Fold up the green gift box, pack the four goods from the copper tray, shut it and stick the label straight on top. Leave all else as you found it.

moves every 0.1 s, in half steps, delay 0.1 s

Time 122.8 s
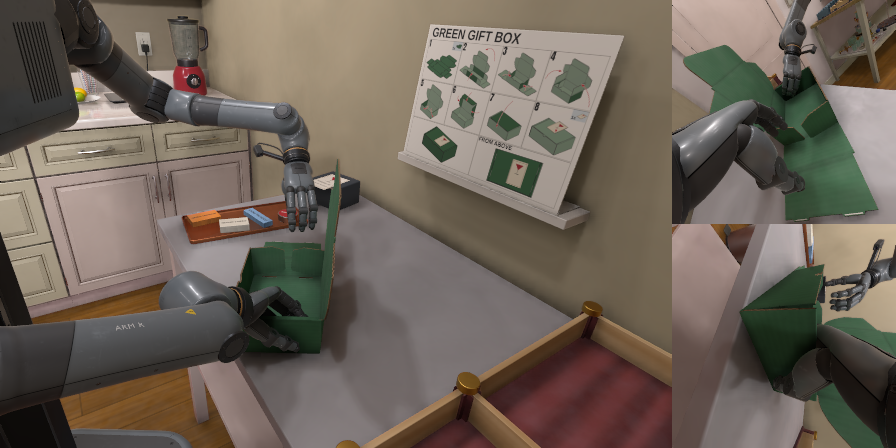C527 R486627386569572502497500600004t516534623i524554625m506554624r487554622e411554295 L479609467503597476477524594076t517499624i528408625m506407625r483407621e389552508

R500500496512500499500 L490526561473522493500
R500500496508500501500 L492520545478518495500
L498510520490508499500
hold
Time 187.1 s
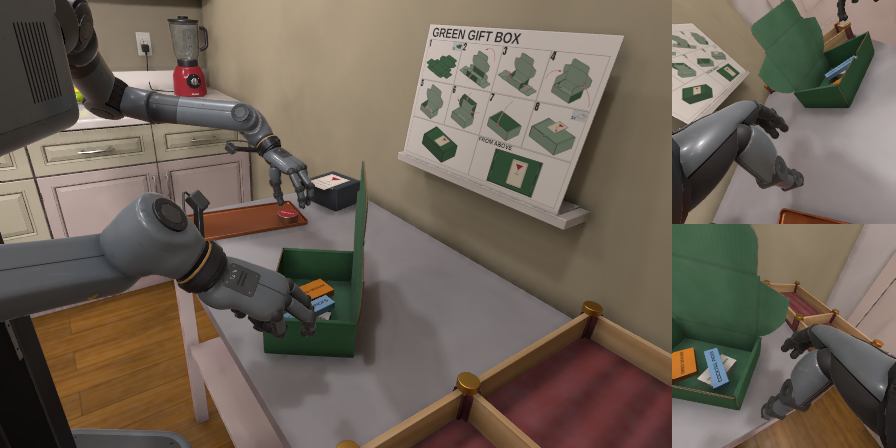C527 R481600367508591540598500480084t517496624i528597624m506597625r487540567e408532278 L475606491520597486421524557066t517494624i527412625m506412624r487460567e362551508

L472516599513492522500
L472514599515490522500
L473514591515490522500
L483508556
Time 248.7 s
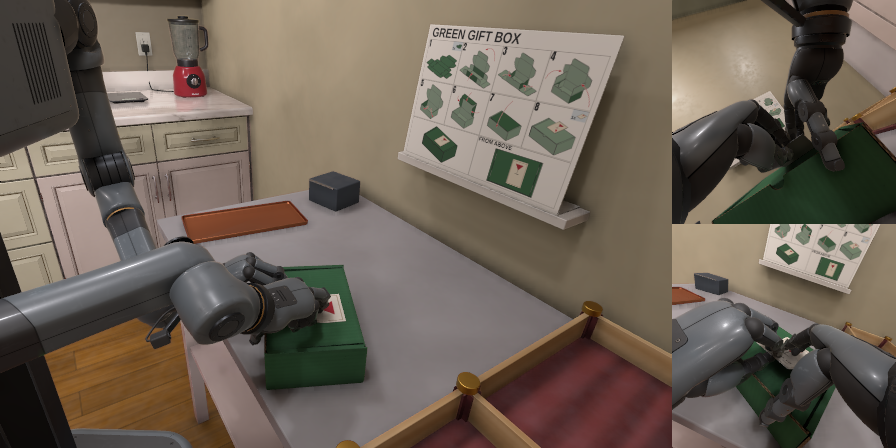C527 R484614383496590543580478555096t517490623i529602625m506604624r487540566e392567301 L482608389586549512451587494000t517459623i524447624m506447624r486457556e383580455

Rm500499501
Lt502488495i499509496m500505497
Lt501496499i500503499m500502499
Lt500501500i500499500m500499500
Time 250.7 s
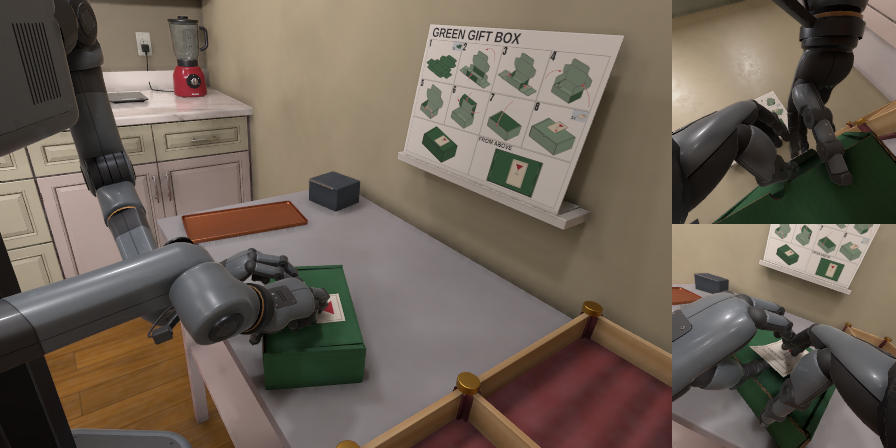C527 R484614383496590543580477555096t517490623i529602625m506604625r487540566e392567301 L483605390587548509453588490034t517482623i525432624m506431625r487460566e383580455

L501496504489500493500t500499501i500499501
L500496502491500493500t500496501
L492498501t500495500
Rm500498500 L484500498t500495500
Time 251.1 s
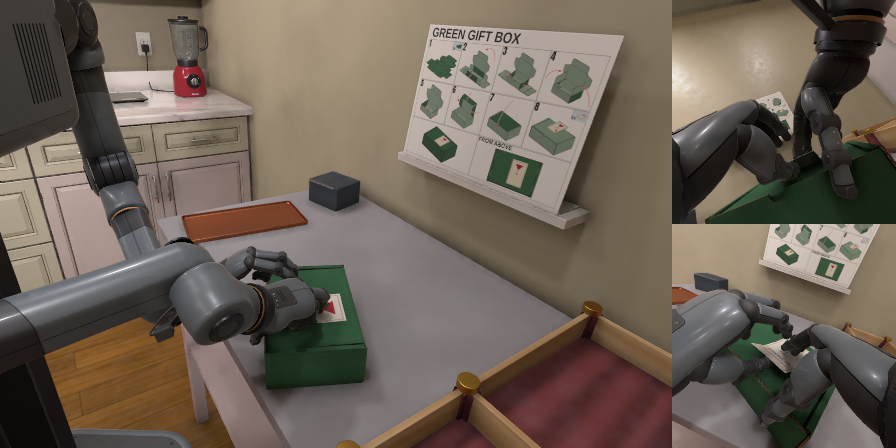C527 R484614383496590543580477555096t517490623i528600625m506605625r487540566e392567301 L483604390590543506458589483034t517481624i526431625m506431625r487460566e385580456

L480500498t499495500
L478498495
Rm500503500 L476498495t499496499
L474498495
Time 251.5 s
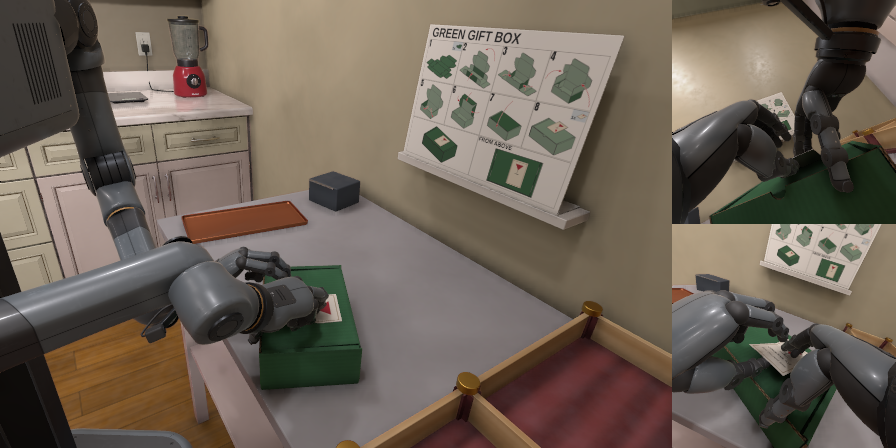C527 R484613383496590544580477556095t517489622i528600625m506599625r487540566e392567301 L480604390590543506459589482030t517478625i526431625m506431625r487460566e383580456

Rt500502501m500507500 L470496494t499496498
Rm500509500 L470496494
Rt500506502m500512500 L476496495
Rt500508503m500514500
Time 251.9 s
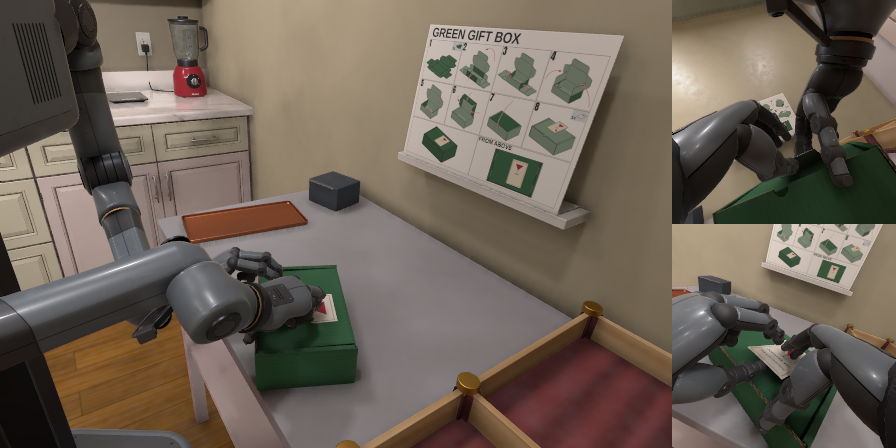C527 R484614383496590543580477556096t517489622i528600625m506605625r487540566e392567301 L475604389590543506459589482027t517474623i526431625m506431625r487460566e380580457

R502504500500502504500t500502501 Lt500501500
R500502500t500499500m500501500 L500500500
Rm500499500
Rm500497500
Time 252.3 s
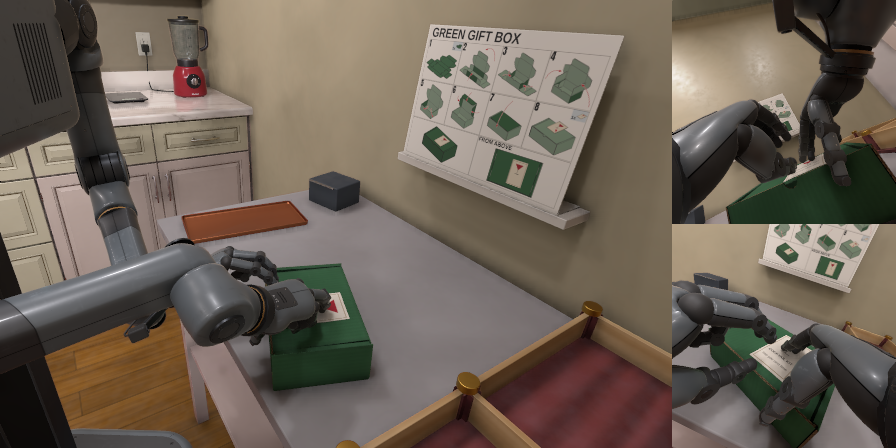C527 R484614383495590543581478555096t517491623i528600625m506610624r487540566e392567301 L475604389590543506458589483027t516475623i526431625m506431625r487460566e379580457

R500496500494498501500m500495500 L492502499496500503500
R500484500480496502500m500494500 L468506498487500510500
R502474500470494500500m500494501 L450514498480502518500
R508470501468492500500 L452522496477502519500
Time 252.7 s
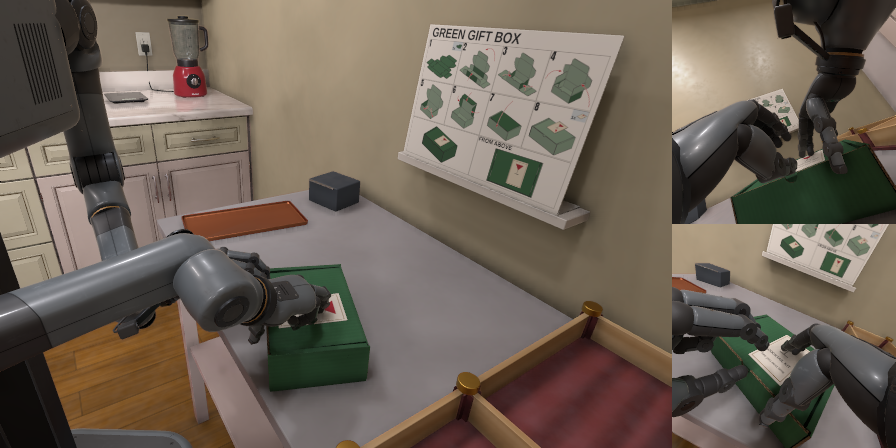C527 R484612382494594534579484559096t517490623i528600625m506606624r487540566e394567302 L470605389587548502453585477027t517475623i526431625m506431625r487460566e376580457

R518478502468492500500 L465532492475502519500
R534486500468492500500 L487546488477500521500
R544492501466492500500m500501500 L503554488479500520500
R546492502468492500500 L513554490482502516500
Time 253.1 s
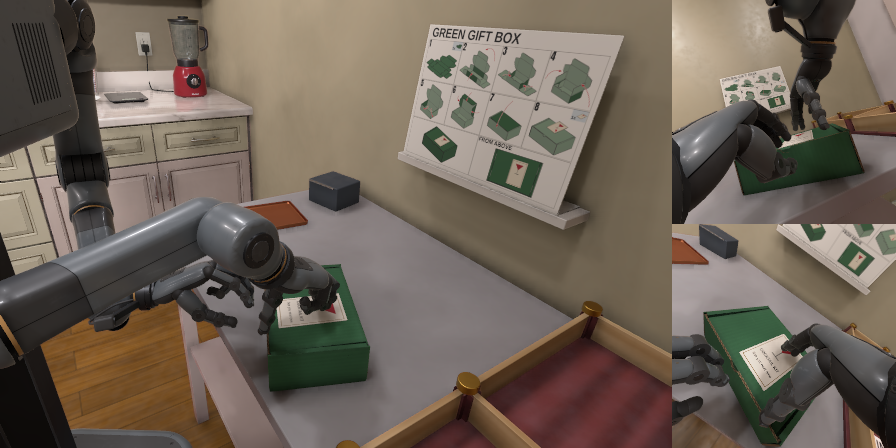C527 R489608381492599509576500565096t517490623i528600625m506603625r487540566e404565303 L464614386579561492441572463027t517475623i526431625m506431625r487460566e369580457

R538498503474494501500 L517544494486502512500
R526514503484496500500 L520524500491500507500
R504522500 L518510502
R472514495 L510504501
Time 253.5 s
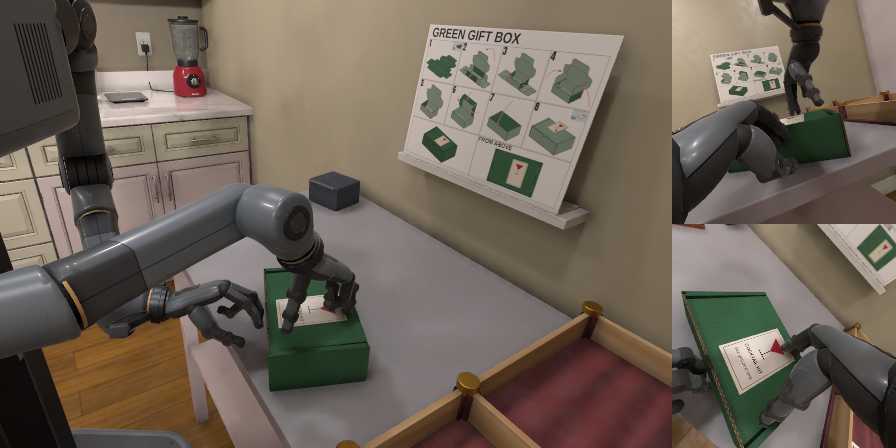C527 R497610381492599492573511568096t517490623i528600625m506604625r487540566e416561309 L468622385574565486436564457027t517475623i526431625m506431625r487460566e372580454

R447510487m500499500
R437510484m500497501
R437510486m500496501 Lm500499500
R439510488m500495501
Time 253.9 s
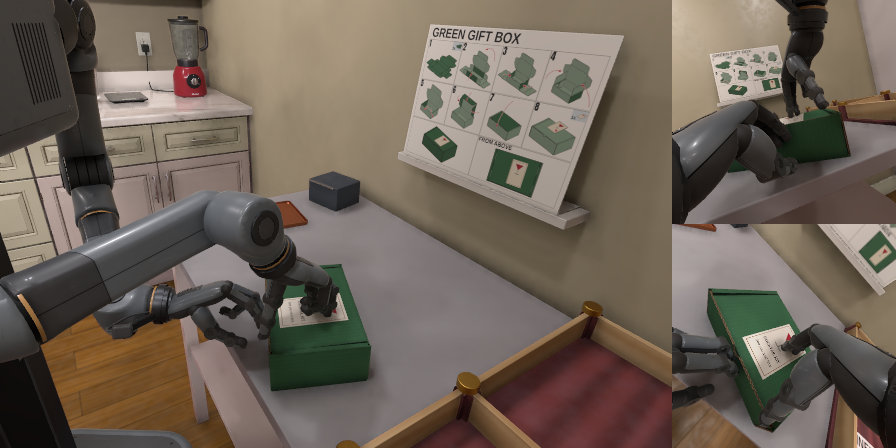C527 R486610379494600493573509568096t517490623i528600625m506607624r487540566e409563305 L468622385574565486436564457027t517475623i526431625m506432625r487460566e373580454

R437510486
R437510486m500494501
R453504490
R487490504
